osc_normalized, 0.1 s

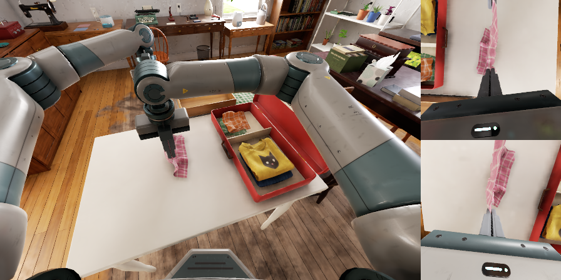R 451 131 165, 5 5 -100, 31 -95 -3, 2. L 658 205 178, -34 -12 -93, -48 88 6, 1. Base. Head 0 48. Camera 135 2 586, 67 0 -75, 0 -100 0

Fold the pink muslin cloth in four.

[-0.015, 0.048, -0.043, 0.000, 0.006, -0.006, 1.00, -0.018, 0.053, -0.048, -0.035, -0.010, -0.049, 1.00, 0.000, 0.000, 0.000, 0.000, 0.000]
